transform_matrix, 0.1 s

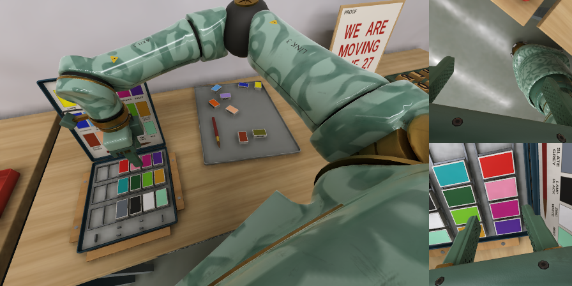R 483 -37 68, 0 0 -100, 94 -33 0, 53. L 324 404 193, 0 0 -100, 0 -100 0, 110. Base. Head -39 53. Camera 162 -47 435, 47 -38 -80, -63 -78 0
right matrix: 0.332 0.943 0.000 0.483 0.943 -0.332 -0.004 -0.037 -0.004 0.001 -1.000 0.068; gripper: 0.053
left matrix: 1.000 0.001 0.002 0.324 0.001 -1.000 0.001 0.404 0.002 -0.001 -1.000 0.193; gripper: 0.110
base: 0.000 0.000 0.000
head: -0.681 0.920

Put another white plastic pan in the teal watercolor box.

right matrix: 0.265 0.964 -0.010 0.462 0.964 -0.265 -0.002 -0.086 -0.005 -0.009 -1.000 0.068
left matrix: 1.000 0.001 0.002 0.324 0.001 -1.000 0.002 0.403 0.002 -0.002 -1.000 0.193
head: -0.678 0.920
